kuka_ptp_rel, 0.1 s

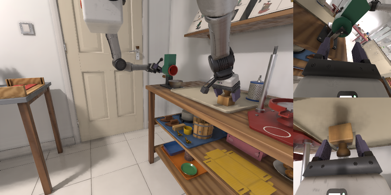R joints 58 63 -102 91 41 -27 -129, 502 -415 789, 49 9 -87, -17 99 0, 69. L joints 6 13 10 80 102 -97 -61, 438 220 864, 8 -100 1, -86 -7 51, 62. Torso joints 406. Base. Camera -23 -861 953, 29 91 -29, 95 -30 0

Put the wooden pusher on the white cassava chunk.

R: GRIP(29.3)
